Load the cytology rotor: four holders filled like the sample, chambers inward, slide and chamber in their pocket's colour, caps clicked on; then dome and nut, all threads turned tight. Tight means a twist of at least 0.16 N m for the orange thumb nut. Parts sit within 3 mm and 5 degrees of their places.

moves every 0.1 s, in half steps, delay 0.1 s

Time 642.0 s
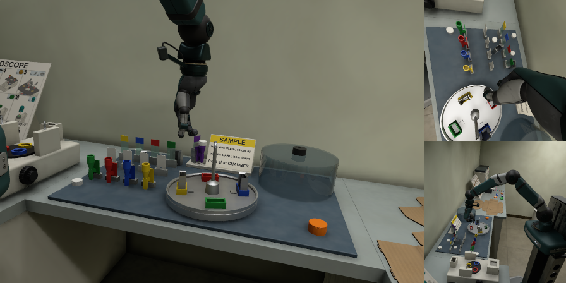C515 R487542425528581448464559572000t537552617i520542563m505544616e454436364

R402500539498454501500
R400500540500454500500
R402502539500454500500
R402502539498456501500
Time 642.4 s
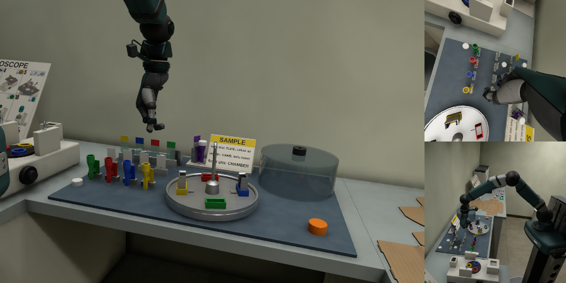C515 R466542434544580460442560555000t537552617i520542563m505544616e443437368

R402502539498458501500
R404506537500462500500
R407514535500466500500
R418532527500470500500
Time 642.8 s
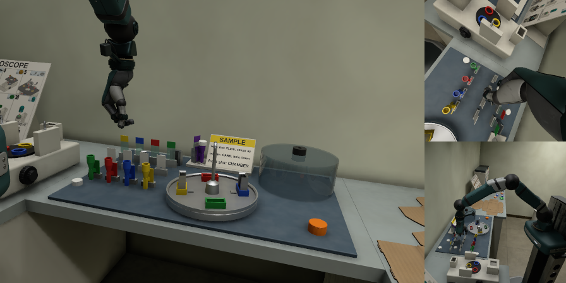C515 R445543442555580475428560534000t537552617i520542563m505544616e433440372

R435550520500474500500
R461554511500484500500
R482546503500492500500
R494526499
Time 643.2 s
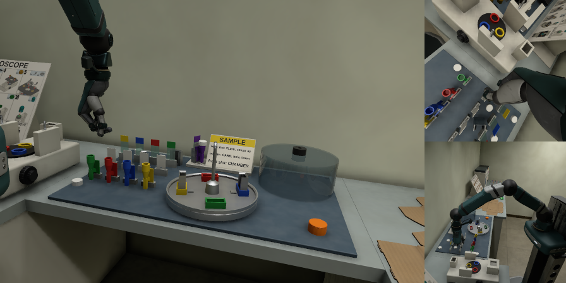C515 R432552447558580485423560520000t537552617i520542563m505544616e426447377

R499510498
hold
hold
hold
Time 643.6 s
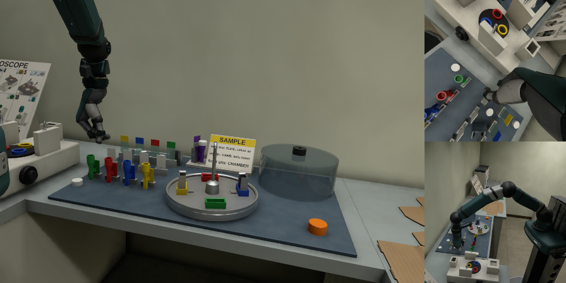C515 R431556447558580486422560519000t537552617i520542563m505544616e425448378

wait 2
R512510499
R523520498500498500500
R525528497
R520532498
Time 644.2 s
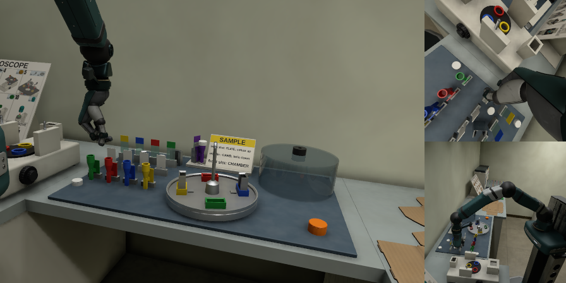C515 R433558447559580486422560519000t537552617i520542563m505544616e426449379

R510528497
R502520496
R498512497
R499504498
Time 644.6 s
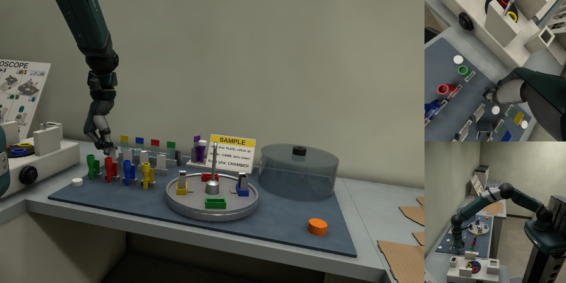C515 R436563446559580486422560518000t537552617i520542563m505544616e428452380

hold
Rm499500500
Rt491502500
Rt488502500
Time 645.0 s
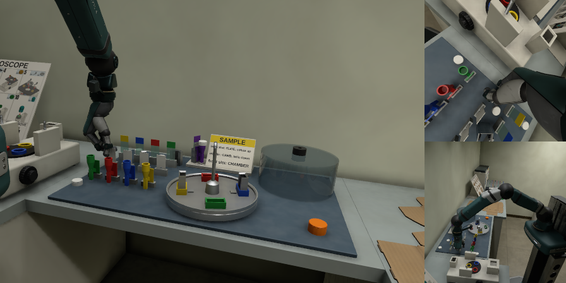C515 R436564446559580486422560518000t537552617i520542563m505544616e428452380

Rt488502500
Rt490502499m501500500
Rt492502499
hold
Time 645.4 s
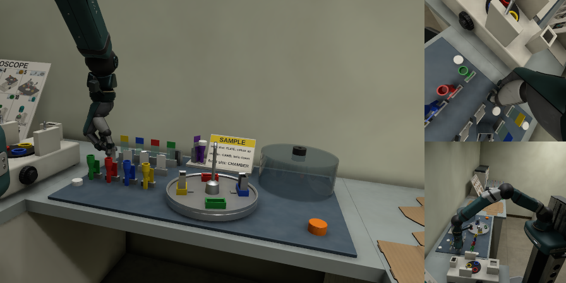C515 R436564446559580486422560518000t524554617i520542563m504544616e428452380

hold
Rt496500499
Rt497496500
Rt498492501m499500499
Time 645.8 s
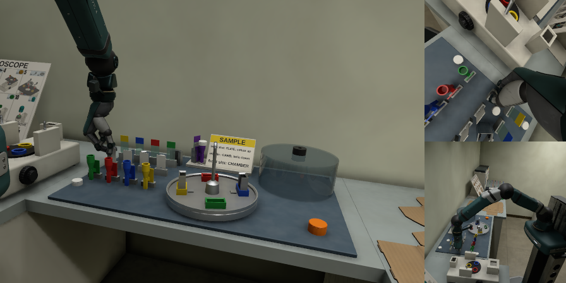C515 R436564446559580486422560518000t520554617i520542563m505544616e428452380

Rt497491501
hold
Rt498498499
R500496500
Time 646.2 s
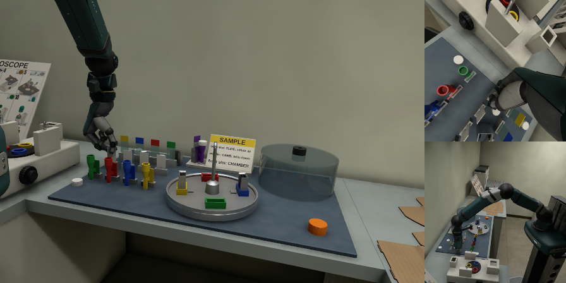C515 R436564446559580486422560518000t518546617i520542563m504544615e428452380

R500482500
R502464499500502500500
R506440498500508500500
R515420494500516500500
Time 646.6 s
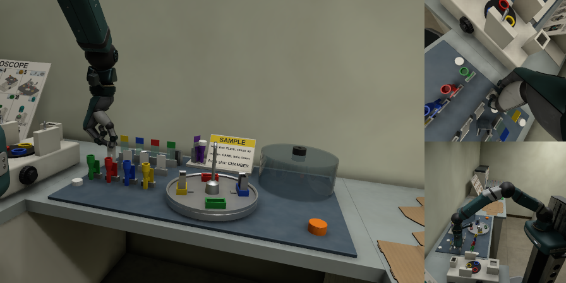C515 R436559446558580486422560519000t518547616i520542563m504544615e428450379

R540418484500524500500
R565430473500530500500
R584452466498534501500
R595472464498538501500
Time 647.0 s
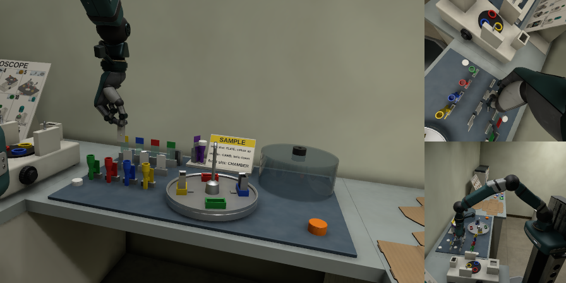C515 R446543442555580476427560534000t518547616i520542563m504544615e432440372

R600488460498542501500
R601498459500544500500
R601500459500544500500
R601500459500544500500
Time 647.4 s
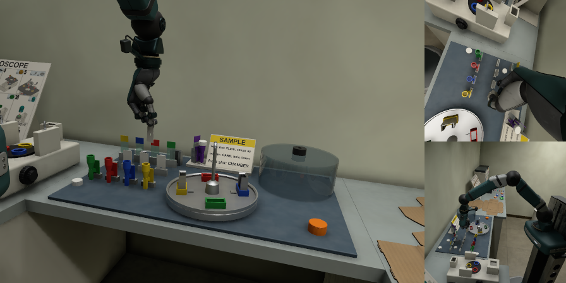C515 R467540432544580460441560554000t518547616i520542563m504544615e442436368

R601500459500546500500
R602500461500546500500
R602500461500544500500
R601500459500542500500
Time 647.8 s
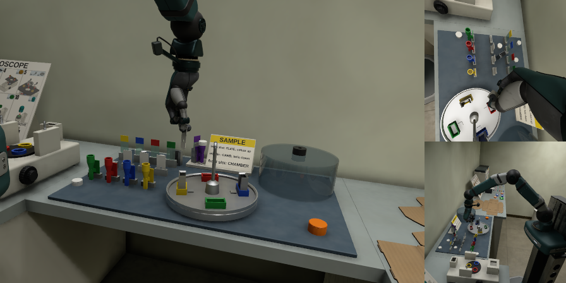C515 R488540423528580447462560571000t518547616i520542563m504544615e453436364

R601500459500538500500
R601502459500536500500
R597506460500530500500
R588512464500524500500
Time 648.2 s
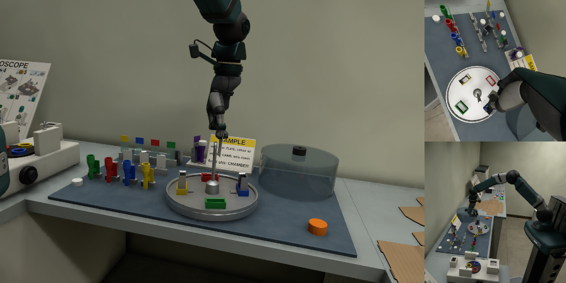C515 R509541414512580441484560578000t518547616i520542563m504544615e465439360

R563522474500516500500
R536530484500510500500
R514522495
hold
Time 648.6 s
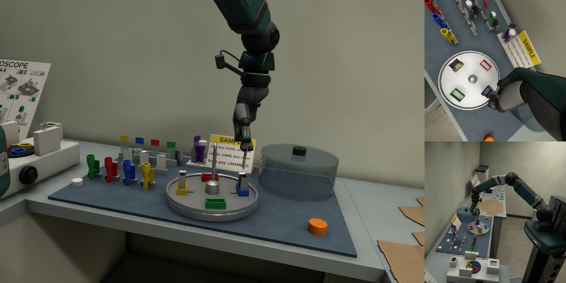C515 R520546409505580440492561579000t518547616i520542563m504544615e473444358

hold
hold
hold
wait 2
R500506497506498495500
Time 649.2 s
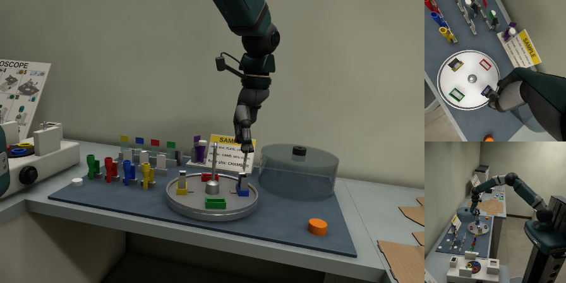C515 R520546409506580440492560579000t518547616i520542563m504544615e473444359

R501512494509498491500
R499512496
R500514500503500498500
R500516500
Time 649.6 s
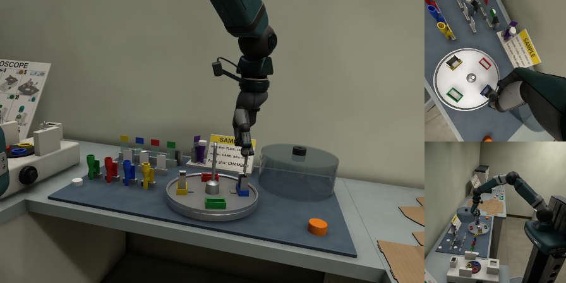C515 R520548409509582443494557582000t518547616i520542563m504544615e472442357

R500512500
hold
hold
hold
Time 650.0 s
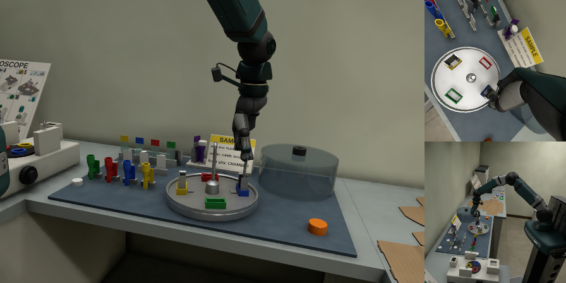C515 R521550409509582444494557582000t518547616i520542563m504544615e473443358

R498508501
R498518501
R498524501
R498526501
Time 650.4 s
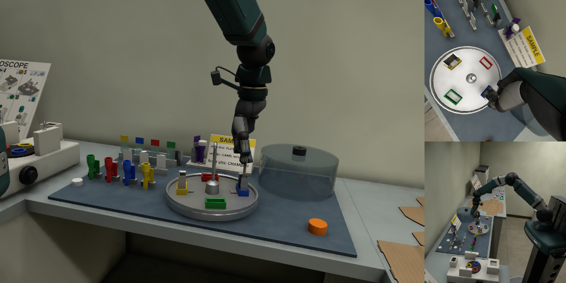C515 R520552409509582444494557582000t518547616i520542563m504544615e473444358

R498524501
R500518500
hold
hold
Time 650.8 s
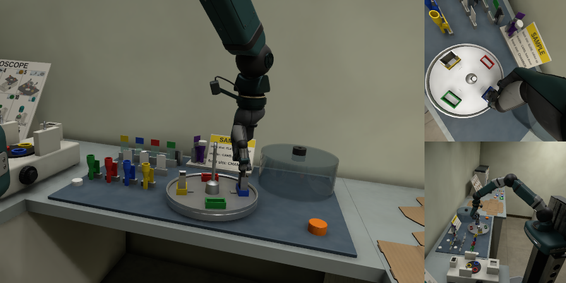C515 R520557409509582444494557582000t518547616i520542563m504544615e474447360

R500500500
hold
Rt507504501m501500501
Rt517512496m501500502
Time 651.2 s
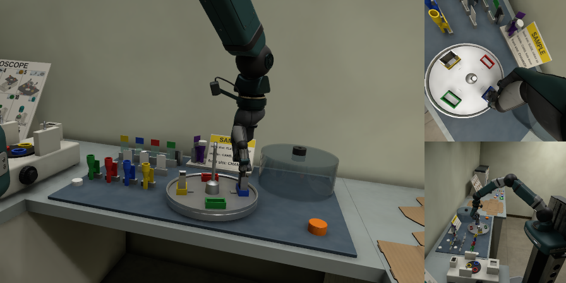C515 R520557409509582444494557582000t518547616i520542563m504544615e474447360

Rm501500502
Rt514509495
Rm500500499
hold
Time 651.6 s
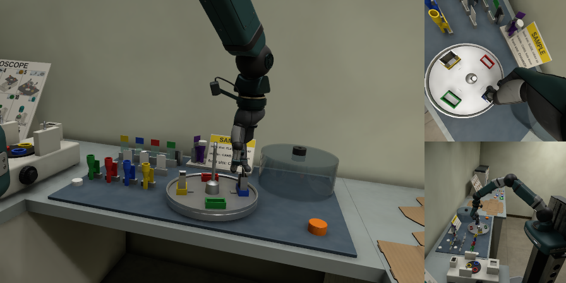C515 R520557409509582444494557582000t536558612i520542563m505545617e474447360

Rt501500500
hold
Rt499500500
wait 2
R500486500
R503470500
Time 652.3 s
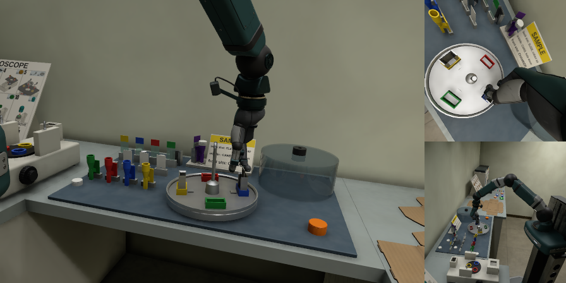C515 R520557409509582444494557582000t538559612i520542563m505545616e474447360

R503456500
R500448500
R500452500
R500460500
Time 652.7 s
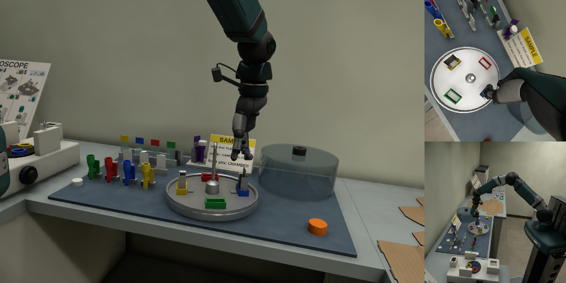C515 R521549409509582444494557582000t538559612i520542563m505545616e472443358

R500476500
hold
hold
hold
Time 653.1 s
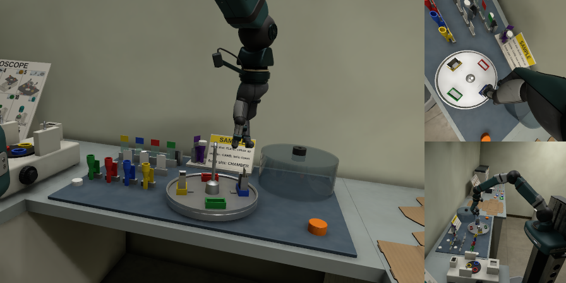C515 R520544409509582444494557582000t538559612i520542563m505545616e471440356

hold
Ri500500501
Rt499493505i500495513m500498498
Rt495475513i501501541m500494487
Rt487452515i499530559m500494471
Rt481442507i497563550m500499466
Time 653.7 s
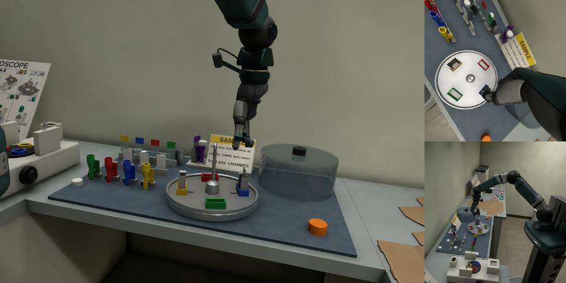C515 R521544409509582444494557582000t537542621i523536586m505540608e471440356

Rt482453499i492559525m501503474
Rt488471496i498539502
Ri498516497
Rm500502497
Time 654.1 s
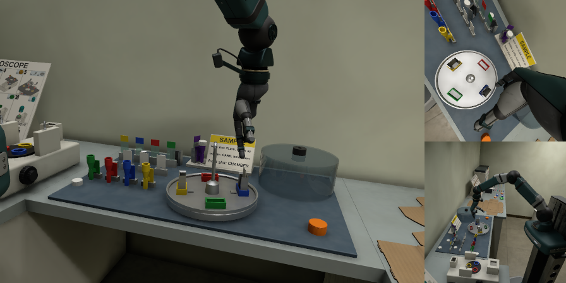C515 R521544409509582444494557582066t517490624i515600625m506542577e471440356

hold
R497500500t499505501i500494501m500501498
R480500502502500499500t500516501i500487501
R457500506505502496500i500488501
R431498510510506493500t500512500i500493499
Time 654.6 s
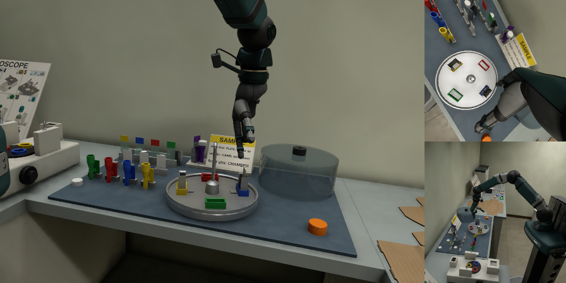C515 R520544409509582444494557582066t515491624i515600626m506544575e470439356

R412496512516508491500t500511500i500493499
R403496513520510490500t500513500i500490500
R401498512525510490500t500513500i500489500
R398498512529512492500t500511500i500488500
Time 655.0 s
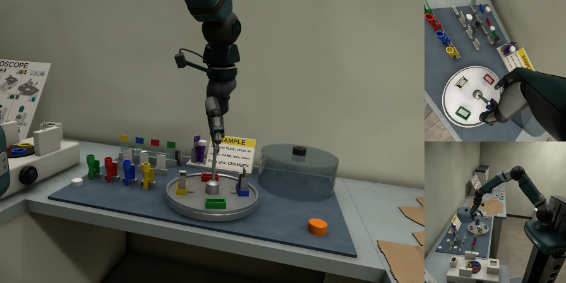C515 R502543412512587453502547588040t515510625i515585626m506544575e460429353

R398498512530512493500t500509500i500488500
R398498512530512498500t500501500i500496500
R398500512532510499500t501514497i502484497m500500498
R399502514531508502500t500503500i500497500m501500500
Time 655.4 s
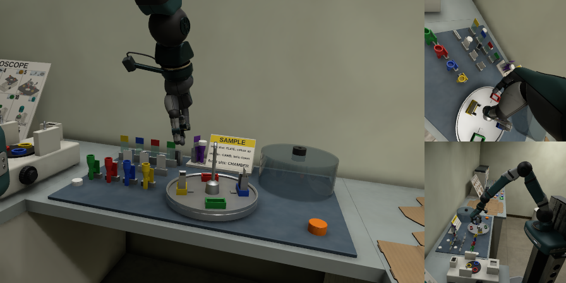C515 R481543415513595472511527596022t515521625i515573626m506543574e448421348

R399508514529506506500t499500500m500500501
R405518512526506508500t500509498i500490497m500500499
R417528511521504509500t499499500i499502500m500500501
R444536508515502507500
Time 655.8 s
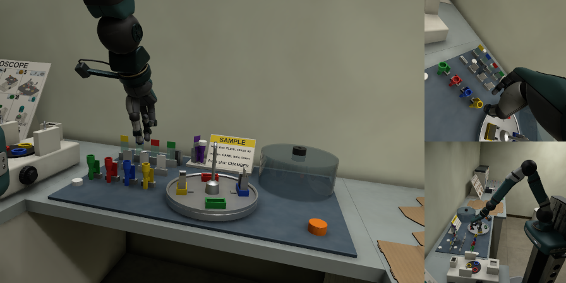C515 R461545418509599492516506598015t515525624i516567625m506543574e440418346

R474538504m500500501
R490526503503500500500t500497501
hold
hold
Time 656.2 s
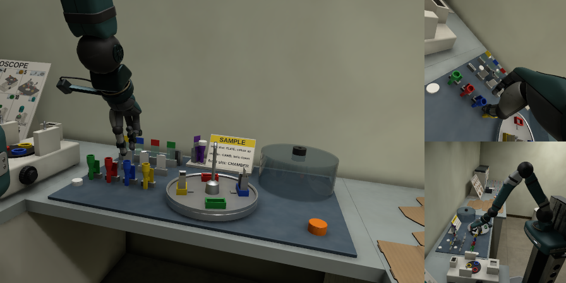C515 R453552420506600499517500599016t515525624i515569625m506543575e439421352

hold
hold
hold
hold
R500510500
